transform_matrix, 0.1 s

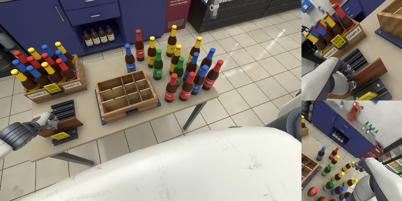R 489 -330 522, 0 0 -100, 100 0 0, 96, tips 15 -12 123, 21 106 124, 4 106 125, -13 107 122, -28 104 102. L 486 332 91, 0 0 -100, -100 0 0, 0, tips 15 -41 124, 24 -56 126, 6 -55 125, -10 -40 64, -21 -40 57. Base. Head -20 61. Camera 112 -23 746, 46 -17 -87, -35 -94 0
right matrix: 0.000 1.000 0.000 0.489 1.000 0.000 0.000 -0.330 0.000 0.000 -1.000 0.522; gripper: 0.096; thumb: 0.015 -0.012 0.123; index: 0.021 0.106 0.124; middle: 0.004 0.106 0.125; ring: -0.013 0.107 0.122; little: -0.028 0.104 0.102
left matrix: -0.004 -1.000 -0.001 0.486 -1.000 0.004 -0.003 0.332 0.003 0.001 -1.000 0.091; gripper: 0.000; thumb: 0.015 -0.041 0.124; index: 0.024 -0.056 0.126; middle: 0.006 -0.055 0.125; ring: -0.010 -0.040 0.064; little: -0.021 -0.040 0.057
base: 0.000 0.000 0.000
head: -0.355 1.056

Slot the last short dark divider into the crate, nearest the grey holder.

left matrix: -0.005 -1.000 -0.001 0.486 -1.000 0.005 -0.003 0.332 0.003 0.001 -1.000 0.099; thumb: 0.017 -0.057 0.118; index: 0.022 -0.047 0.123; middle: 0.005 -0.047 0.122; ring: -0.010 -0.040 0.061; little: -0.020 -0.040 0.056
